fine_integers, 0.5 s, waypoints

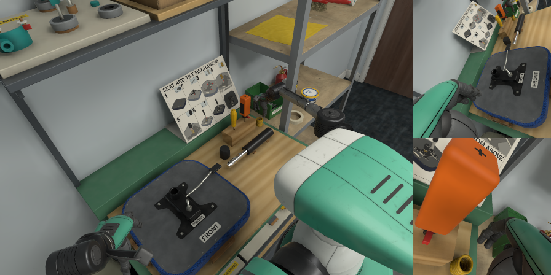R 646 -571 116, -2 0 -100, 94 -35 -1, 54, tips 15 12 124, 23 81 126, 6 81 125, -10 40 66, -21 40 60. L 343 338 418, 1 0 -100, -70 71 -1, 96, tips 15 12 123, 21 -106 124, 4 -106 125, -13 -107 122, -28 -104 102. Base. Camera -8 368 1027, 55 -46 -69, -69 -72 -8
64645,-57105,11560,-25747,-17859,199,5369,1511,1235,12428,2344,8104,12572,621,8104,12516,-980,4007,6592,-2093,3950,5969,34279,33817,41831,-11901,28992,-108,9600,1508,1203,12308,2109,-10567,12423,400,-10621,12529,-1252,-10689,12154,-2813,-10438,10221,0,0,0

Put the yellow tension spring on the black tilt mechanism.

64667,-57214,5688,-26542,-16707,157,5406,1511,1334,12428,2339,8098,12574,617,8063,12506,-986,4070,6650,-2065,3952,5985,34314,33805,41818,-11900,28996,-106,9600,1507,1203,12307,2109,-10567,12423,400,-10621,12530,-1252,-10689,12154,-2813,-10438,10221,-9,3,2
